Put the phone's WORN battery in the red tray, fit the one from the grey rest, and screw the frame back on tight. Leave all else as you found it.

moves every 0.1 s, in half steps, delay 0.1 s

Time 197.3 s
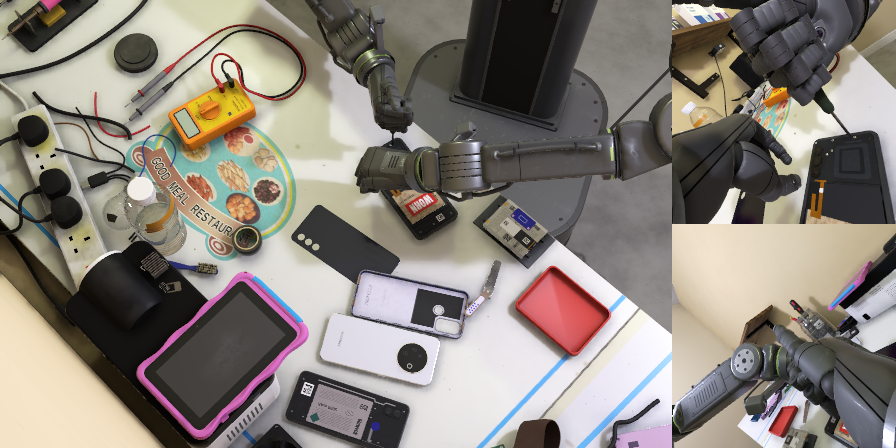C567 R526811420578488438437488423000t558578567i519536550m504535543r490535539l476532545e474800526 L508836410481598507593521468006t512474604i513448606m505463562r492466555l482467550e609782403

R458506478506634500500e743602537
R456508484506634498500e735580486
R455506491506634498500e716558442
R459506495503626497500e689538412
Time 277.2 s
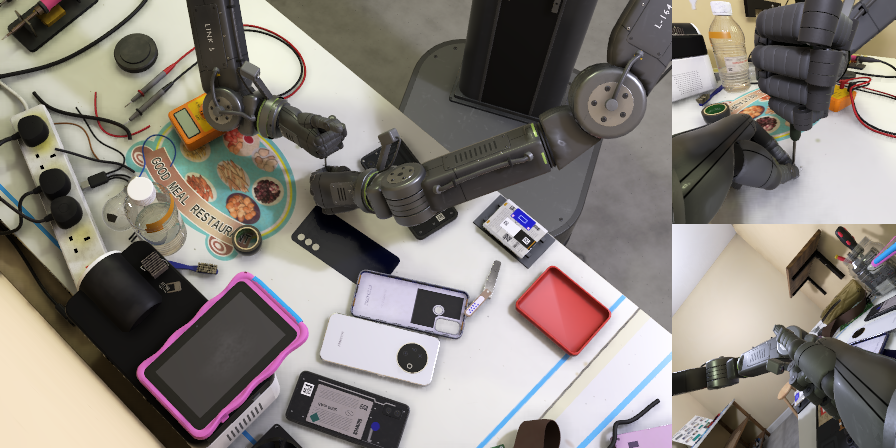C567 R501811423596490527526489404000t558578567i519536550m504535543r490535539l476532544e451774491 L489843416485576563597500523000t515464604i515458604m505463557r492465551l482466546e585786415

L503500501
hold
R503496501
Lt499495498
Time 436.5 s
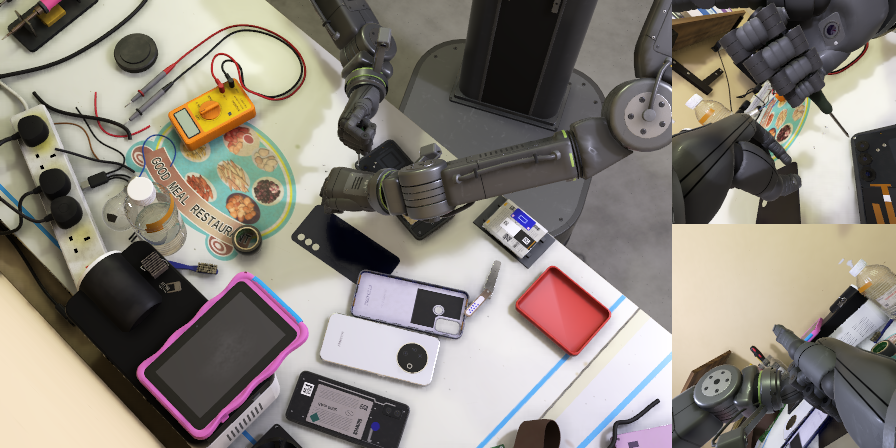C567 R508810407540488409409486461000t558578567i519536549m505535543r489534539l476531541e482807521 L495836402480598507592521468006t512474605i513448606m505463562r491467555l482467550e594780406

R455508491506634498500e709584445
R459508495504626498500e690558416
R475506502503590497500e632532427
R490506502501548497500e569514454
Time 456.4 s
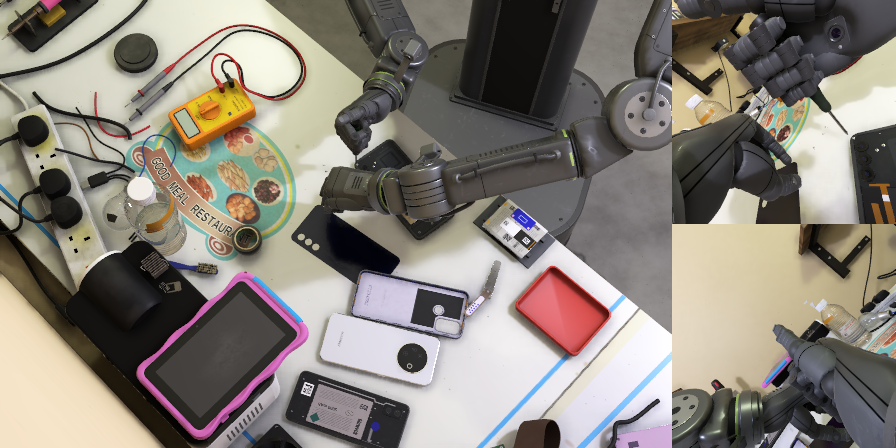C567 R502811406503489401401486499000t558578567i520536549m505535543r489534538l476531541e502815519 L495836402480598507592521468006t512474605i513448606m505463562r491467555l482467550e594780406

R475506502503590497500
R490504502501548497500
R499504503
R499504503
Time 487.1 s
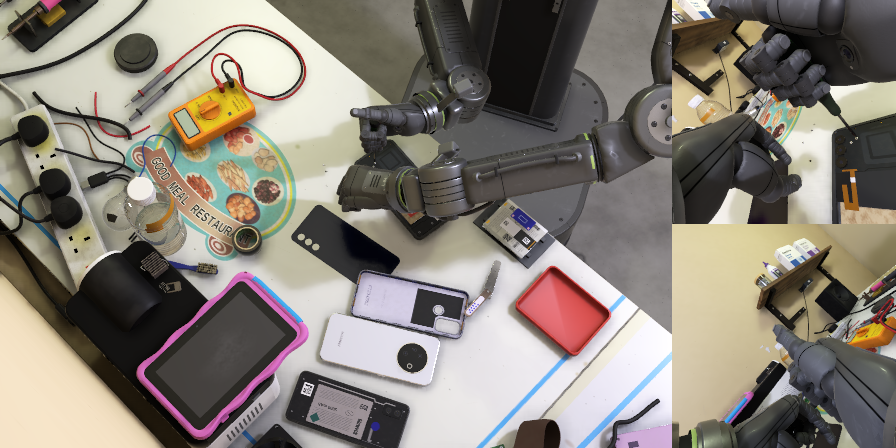C567 R504813407464490407408486537000t558578567i520536549m505535543r489534538l476531541e527818511 L501836402480598507592521468007t513475604i513447606m505463562r492466555l482467550e601781404

R501490502
hold
R503496501
R504498500
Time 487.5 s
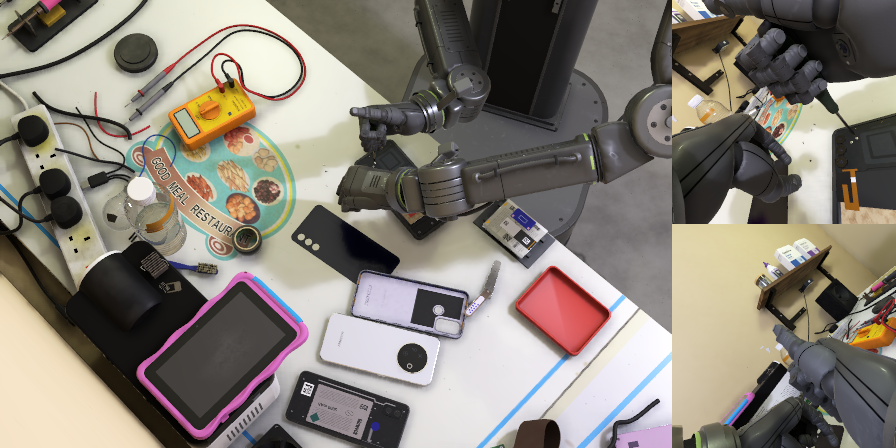C567 R504812407464490407408486537000t558578567i520536549m505535543r489534538l476531541e527818511 L501836402480598507592521468007t513475604i513447606m505463562r492466555l482467550e601781404

hold
R502500499
R500502500
R501504502
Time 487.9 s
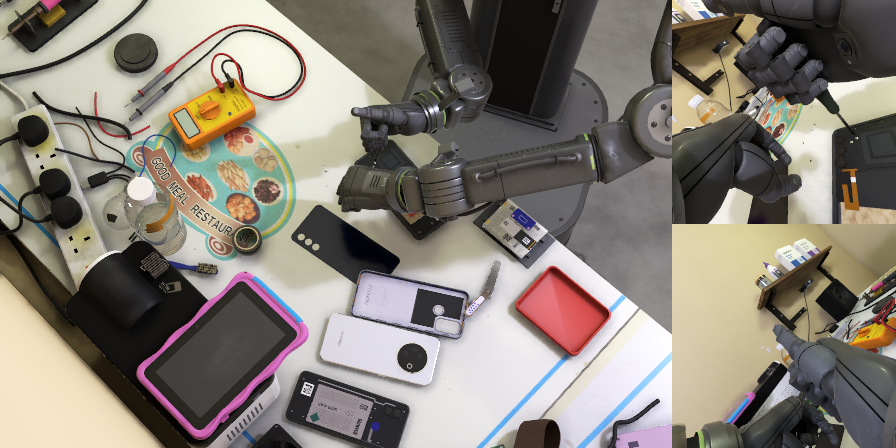C567 R505812407464490407408486537000t558578567i520536549m505535543r489534538l476531541e527818510 L501836402480598507592521468007t513475604i513447606m505463562r492466555l482467550e601781404

R501506502
hold
R501502502
hold
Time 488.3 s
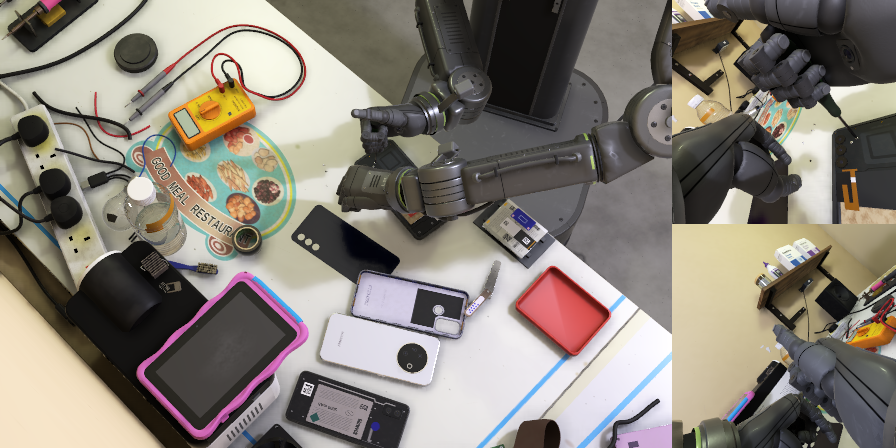C567 R505813407464490407408486537000t558578567i520536549m505535543r489534538l476531541e527818510 L501836402480598507592521468007t513475604i513447606m505463562r492466555l482467550e601781404

hold
R501496502
R501492502
R501490502
R501492502
hold
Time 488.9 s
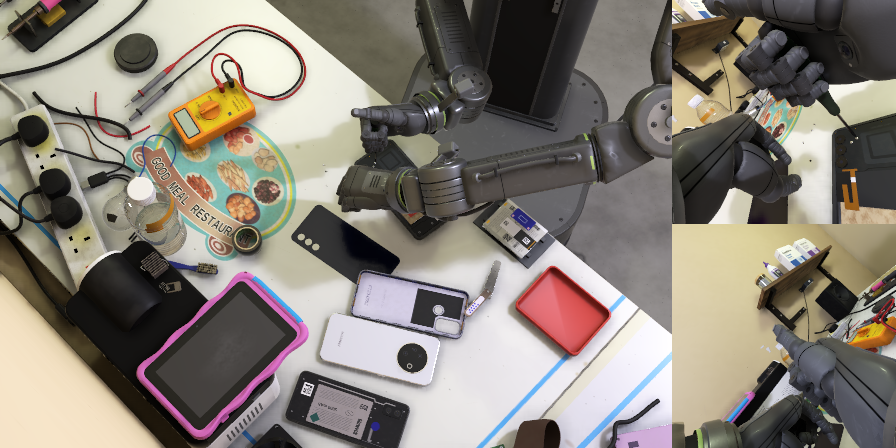C567 R505812407464490407408486537000t558578567i520536549m505535543r489534538l476531541e527818510 L501836402480598507592521468007t513475604i513447606m505463562r492466555l482467550e601781404

hold
R499500503
R499502503
R501504502
R501504502
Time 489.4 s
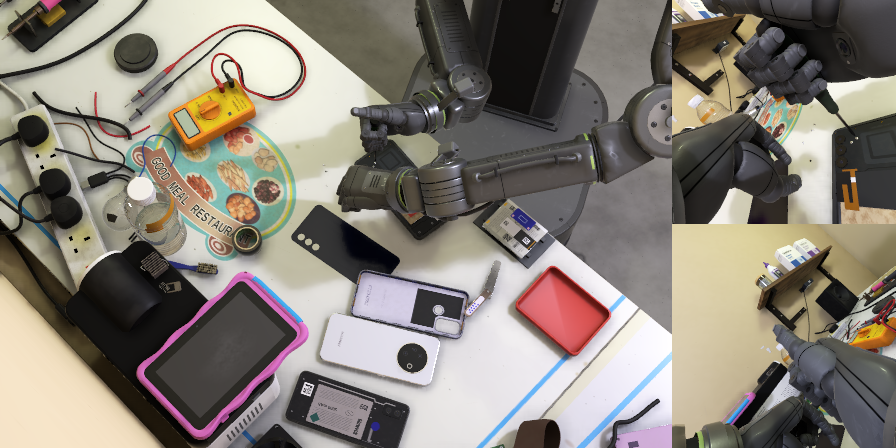C567 R504812407464490407408486537000t558578567i520536549m505535543r489534538l476531541e527818511 L501836402480598507592521468007t513475604i513447606m505463562r492466555l482467550e601781404

R501504502
R501504502
hold
hold
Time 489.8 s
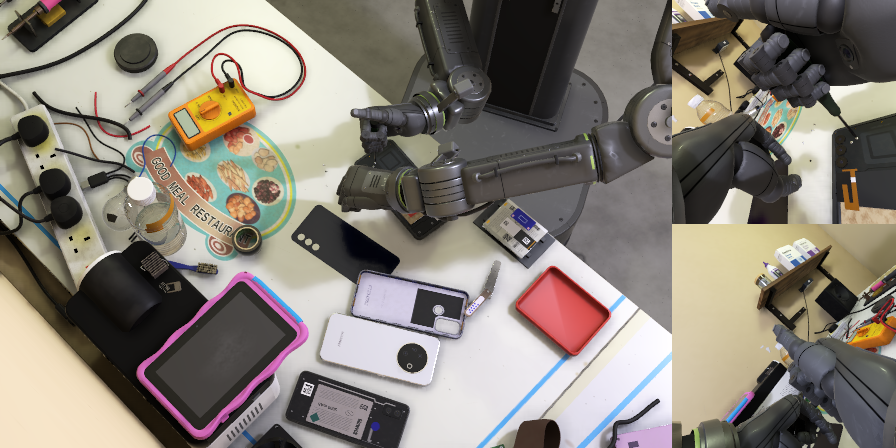C567 R504813407464490407408486537000t558578567i520536549m505535543r489534538l476531541e527818510 L501836402480598507592521468007t513475604i513447606m505463562r492466555l482467550e601781404

R501504502
R503506503498498501500
R506506504498490501500
R508506503500480500500
R512506502499470498500
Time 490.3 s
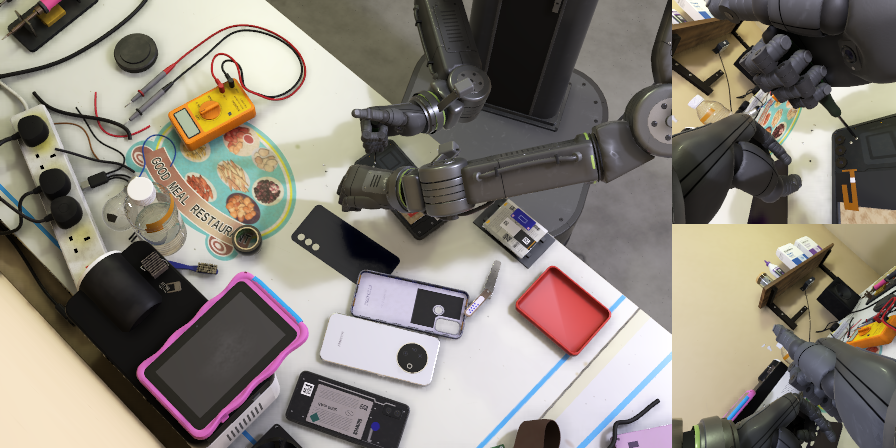C567 R505814407469490406407486533000t558578567i520536549m505535543r489534539l476531541e525818512 L501836402480598507592521468007t513475604i513447606m505463562r492466555l482467550e601781404

R514506503497462499500e431498531
R517504504497456499500e418494532
R517504504498452501500
R518504506497452499500 L500498500
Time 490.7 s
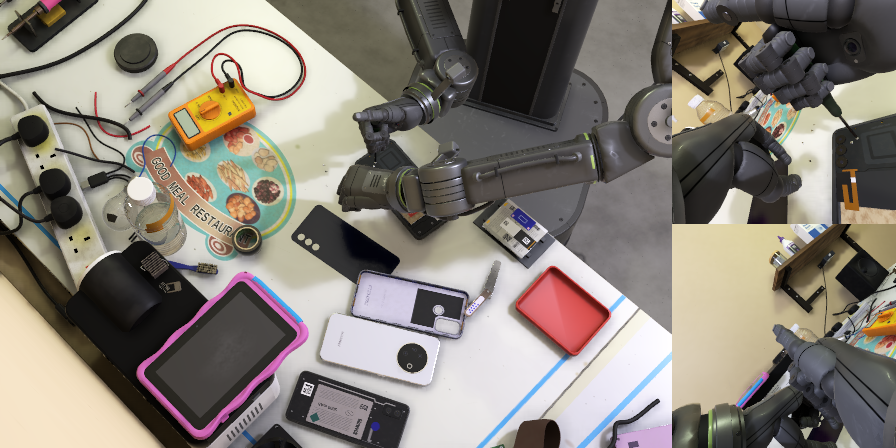C567 R508814407492491401401486510000t559578567i520536549m505535543r489534539l476531541e514817518 L501836402480598507592521468007t513475604i513447606m505463562r492466555l482467550e601781404

R516506506497452499500
R516506508497452499500
R517506510498450501500
R515506511498450501500
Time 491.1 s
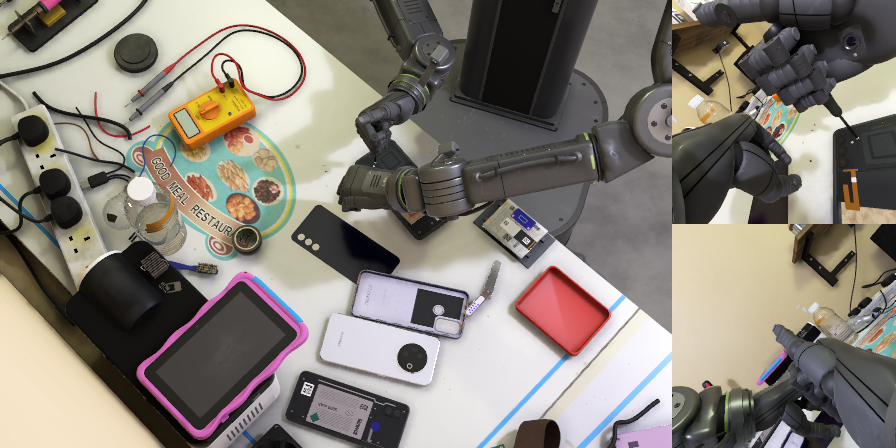C567 R512814408520490402403486482000t559578567i520536549m505535543r489534539l476531541e501814522 L501836402480598507592521468007t513475604i513447606m505463562r492466555l482467550e601781404

R515506511499450498500
R514506512499452498500
R514504514499452498500
R512506514497450499500
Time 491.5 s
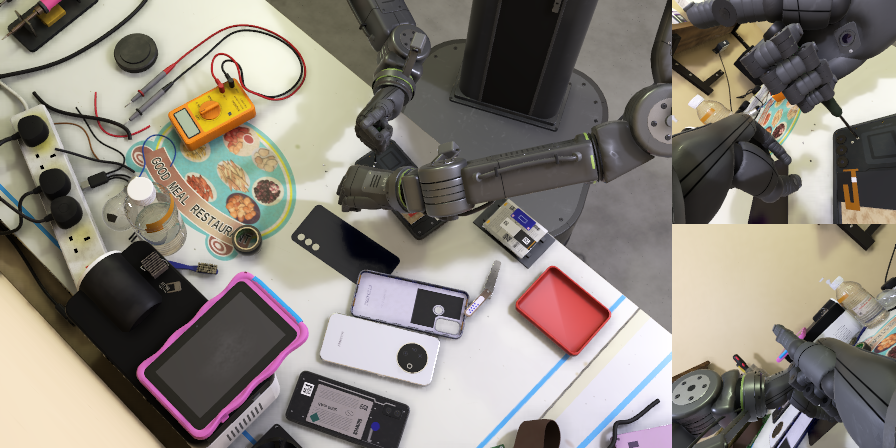C567 R515814409546491412412486455000t559578567i520536549m505535543r489534539l476531541e487808524 L501836402480598507592521468007t513475604i513447606m505463562r492466555l482467550e601781404

R511506515497450499500
R511506515499450498500
R509506516499452498500
R509506516499452498500
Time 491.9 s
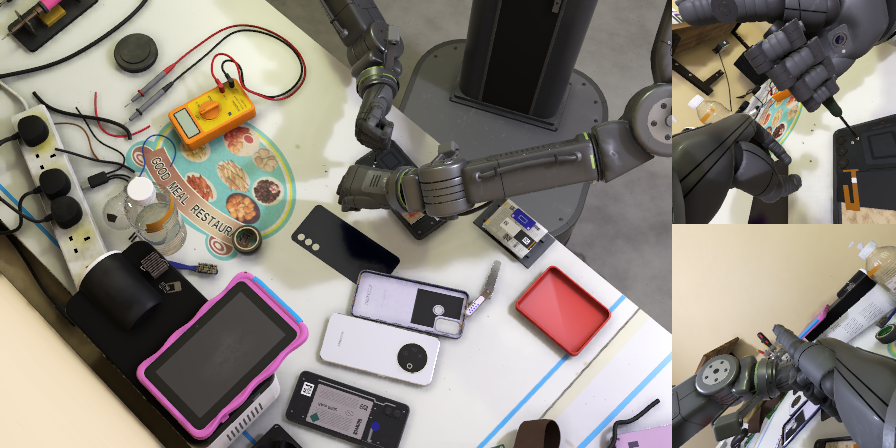C567 R518813412569490428428486432000t559578567i520536549m505535543r489534539l476531541e473800520 L501836402480598507592521468007t513475604i513447606m505463562r492466555l482467550e601781404

R508506518500450500500
R506506519500450500500
R504506520500450500500
R503506518499450498500
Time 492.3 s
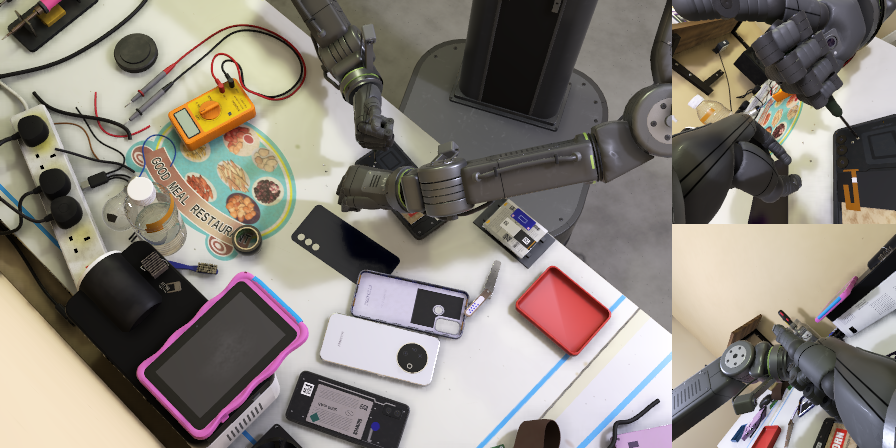C567 R520813415586490451450486415000t559578567i520536549m505535543r489534539l476531541e461791513 L501836402480598507592521468007t513475604i513447606m505463562r492466555l482467550e601781404

R501506519502450499500
R500506520502450499500
R500506520502452499500
R498506520500452500500
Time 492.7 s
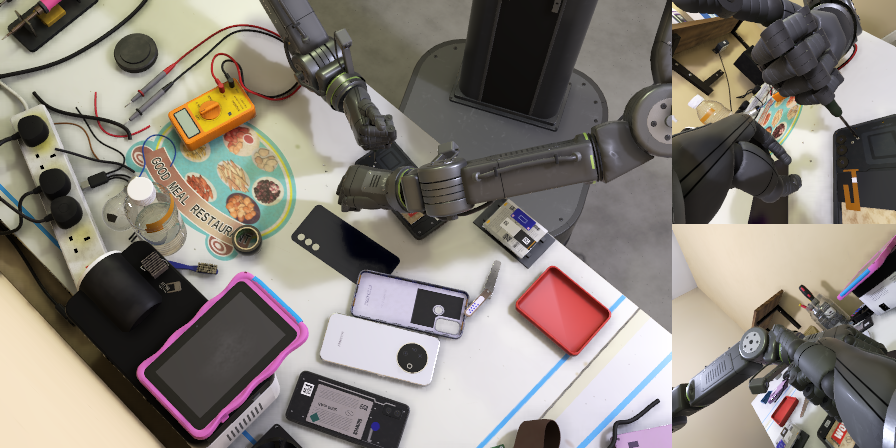C567 R521813419597490477476486404000t559578567i520536549m505535543r489534539l476531541e455783505 L501836402480598507592521468007t513475604i513447606m505463562r492466555l482467550e601781404

R497506519500452500500
R495506519502450499500
R494506518502450499500
R494506518502450499500
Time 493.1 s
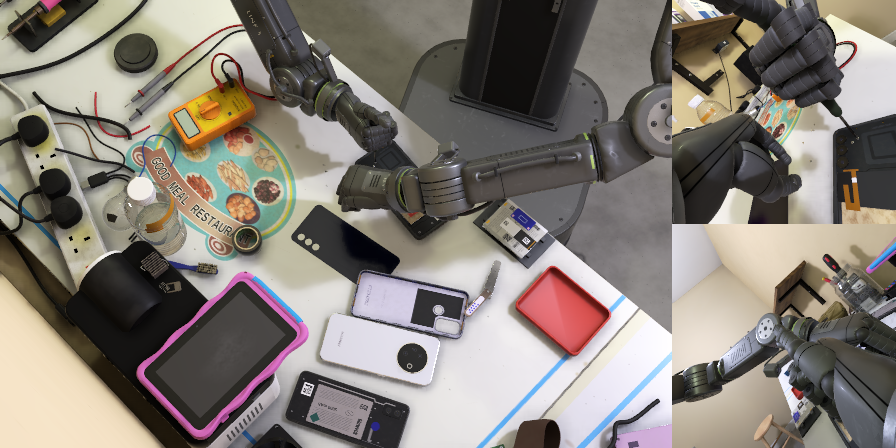C567 R521813423599490505504486401000t559578567i520536549m505535543r489534539l476531541e453779497 L501836402480598507592521468007t513475604i513447606m505463562r492466555l482467550e601781404

R494506516503452501500
R494506516503456501500
R492506512503464501500
R493506509502476499500
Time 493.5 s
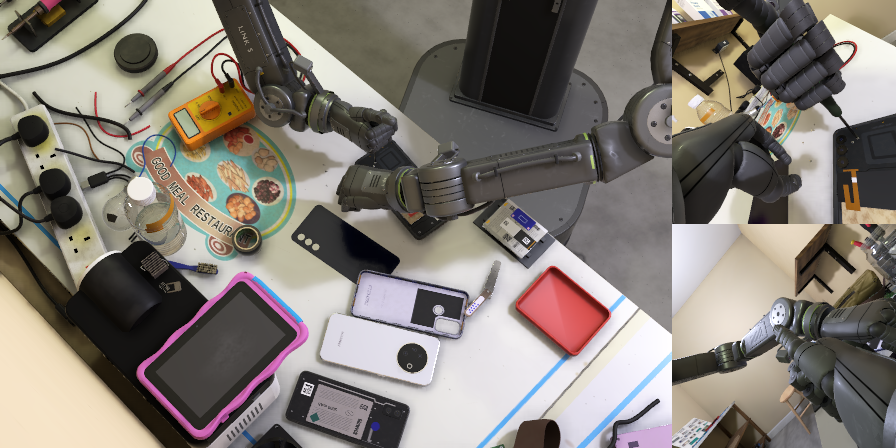C567 R520813426595490530529486405000t559578567i520536549m505535543r489534539l476531541e453778489 L501836402480598507592521468007t513475604i513447606m505463562r492466555l482467550e601781404

hold
hold
hold
hold
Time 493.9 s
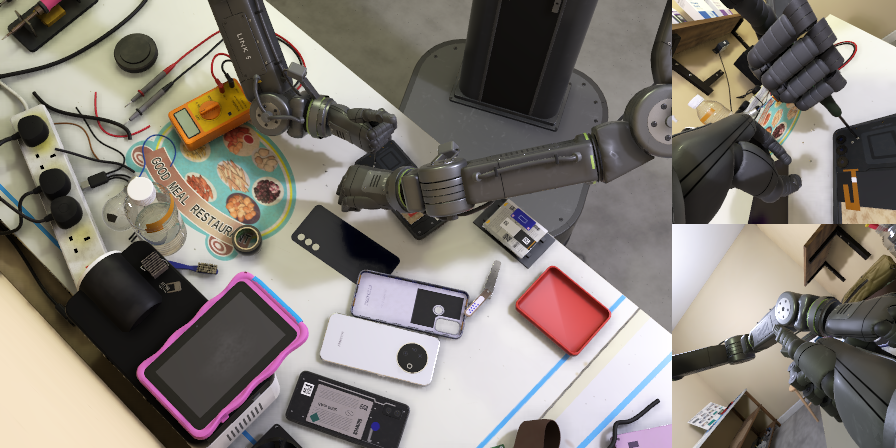C567 R519813427593490536534486407000t559578567i520536549m505535543r489534539l476531541e454778488 L501836402480598507592521468007t513475604i513447606m505463562r492466555l482467550e601781404

R501500502
R501496502
R501492502
R503488501
hold
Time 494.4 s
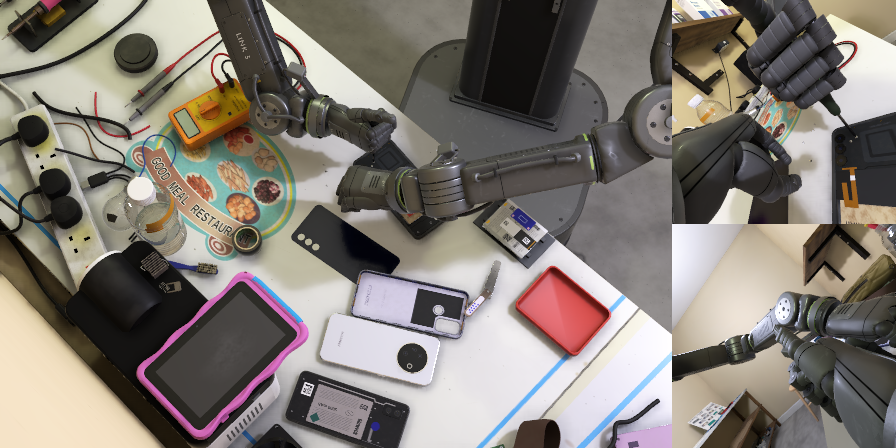C567 R519813427593490535534486407000t558578567i520536549m505535543r489534539l476531541e453777488 L501836402480598507592521468007t513475604i513447606m505463562r492466555l482467550e601781404

hold
hold
hold
hold
hold
